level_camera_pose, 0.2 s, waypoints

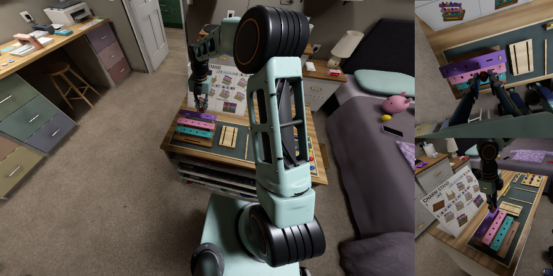R -31 533 554, 0 100 0, 97 -1 -24, 23. Base. Camera 730, 0 83 56, 100 0 0
R492633389500600500597499476023 B500500500

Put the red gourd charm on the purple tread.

R481635395500600500597500477000
